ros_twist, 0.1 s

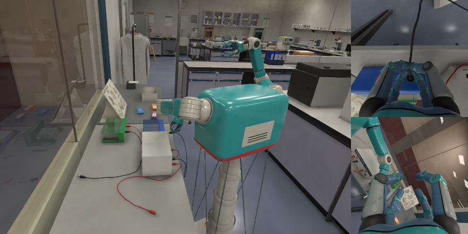R 339 -123 652, 13 97 -21, 95 -6 32, 39, tips 0 -27 123, 26 0 123, 0 26 123, -26 0 123. L 513 99 58, 12 32 -94, -90 -37 -24, 6, tips 0 7 121, 8 0 122, 0 -13 123, -14 0 124. Base. Camera -724 786 813, 79 -45 -41, -47 -88 5

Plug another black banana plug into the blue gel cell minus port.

right_twist: {linear: {x: 0.000, y: 0.000, z: 0.000}, angular: {x: 0.00, y: 0.00, z: 0.00}}
right_gripper: {position: 0.040}
right_thumb: {thumb_x: 0.000, thumb_y: 0.000, thumb_z: 0.000}
right_index: {index_x: 0.000, index_y: 0.000, index_z: 0.000}
right_middle: {middle_x: 0.000, middle_y: 0.000, middle_z: 0.000}
right_ring: {ring_x: 0.000, ring_y: 0.000, ring_z: 0.000}
left_twist: {linear: {x: 0.004, y: 0.021, z: -0.007}, angular: {x: 0.00, y: 0.00, z: 0.00}}
left_gripper: {position: 0.000}
left_thumb: {thumb_x: 0.000, thumb_y: 0.000, thumb_z: 0.000}
left_index: {index_x: 0.000, index_y: 0.000, index_z: 0.000}
left_middle: {middle_x: 0.000, middle_y: 0.000, middle_z: 0.000}
left_ring: {ring_x: 0.000, ring_y: 0.000, ring_z: 0.000}
cmd_vel: {linear: {x: 0.000, y: 0.000}, angular: {z: 0.00}}
